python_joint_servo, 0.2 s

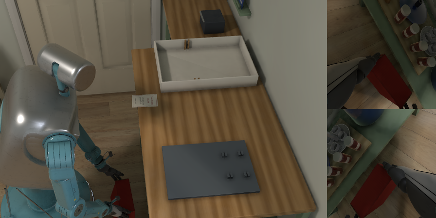R joints 21 9 -46 47 9 -1 133, 371 -52 211, 31 87 -39, 26 -47 -84, 29, tips 56 104 75, 27 143 97, 5 153 102. L joints 21 8 -47 46 11 0 132, 370 41 213, 31 -88 -37, -26 -45 85, 30, tips 55 -104 74, 27 -143 97, 5 -154 101. Torso joints 20. Base. Camera 356 -1126 2049, 15 67 -73, 98 -21 1
right.servo_j([0.361, 0.159, -0.811, 0.824, 0.153, -0.023, 2.324])
right.gripper.move(0.029)
right.move_thumb(0.056, 0.104, 0.075)
right.move_index(0.027, 0.143, 0.097)
right.move_middle(0.005, 0.153, 0.102)
left.servo_j([0.368, 0.143, -0.828, 0.805, 0.190, -0.002, 2.302])
left.gripper.move(0.030)
left.move_thumb(0.055, -0.104, 0.074)
left.move_index(0.027, -0.143, 0.097)
left.move_middle(0.005, -0.154, 0.101)
torso.move(0.020)
base.move(0.000, 0.000, 0.000)

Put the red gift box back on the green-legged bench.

right.servo_j([0.380, 0.161, -0.862, 0.813, 0.180, 0.011, 2.348])
right.gripper.move(0.015)
right.move_index(0.027, 0.143, 0.098)
right.move_middle(0.004, 0.136, 0.118)
left.servo_j([0.386, 0.145, -0.876, 0.795, 0.213, 0.033, 2.326])
left.gripper.move(0.014)
left.move_thumb(0.055, -0.104, 0.075)
left.move_middle(0.004, -0.135, 0.117)
base.move(-0.002, -0.002, -0.026)
